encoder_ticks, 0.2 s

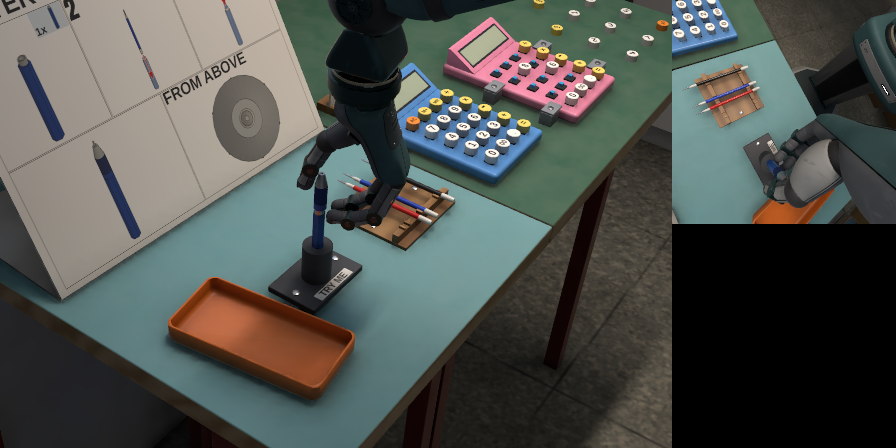R joints -13 17 101 62 171, 551 102 116, 56 22 -80, -74 -29 -60, 27, tips 15 26 124, 21 68 126, 4 68 125. Torso joints 489. Camera 70 752 735, 45 -63 -63, -79 -61 5
1902,2242,3201,2748,3996,27,15,26,124,21,68,126,4,68,125,489

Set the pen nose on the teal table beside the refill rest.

1901,2242,3201,2748,3994,22,15,30,124,21,64,126,4,64,125,489
